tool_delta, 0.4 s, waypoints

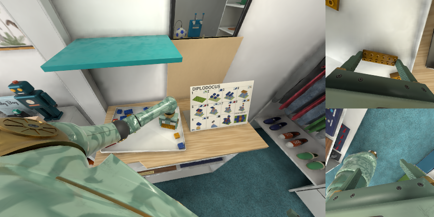R 387 651 -74, 0 100 0, 86 0 -51, 110. L 38 624 422, 0 100 0, 97 0 -23, 95. Base. Head 31 47. Camera 646, 0 73 68, 100 0 0

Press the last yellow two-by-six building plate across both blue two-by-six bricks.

R500500499 L492427476500500530490 B500500500 E499500
